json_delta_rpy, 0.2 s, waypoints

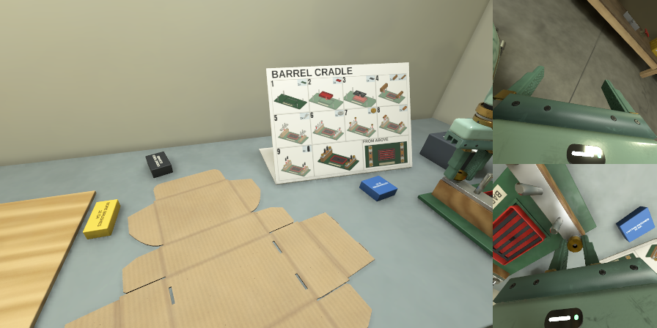R 495 -583 936, 0 0 -100, 34 94 0, 27. L -113 357 383, -86 -8 -51, -27 91 31, 110. Base. Head -14 34. Camera 223 -22 1236, 80 -20 -56, -25 -97 0

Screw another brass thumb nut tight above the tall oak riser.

{"right": {"position": {"x": -0.6, "y": 0.1, "z": 0.5}, "rotation": {"roll": 0.0, "pitch": 0.0, "yaw": -4.0}, "grip": 0.15}, "left": {"position": {"x": 0.1, "y": 0.1, "z": -0.1}}}
